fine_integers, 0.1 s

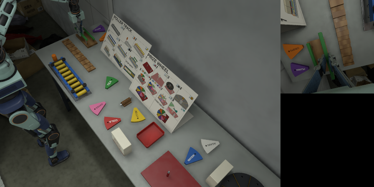R 616 193 106, 1 1 -100, -100 0 -1, 10. Base. Camera 97 -1167 1223, 38 46 -80, 78 -62 1
61597,19252,10582,-22149,22152,31,1049,0,0,0

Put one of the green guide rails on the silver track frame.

57937,14623,12082,-22193,22198,59,25,2,-27,0
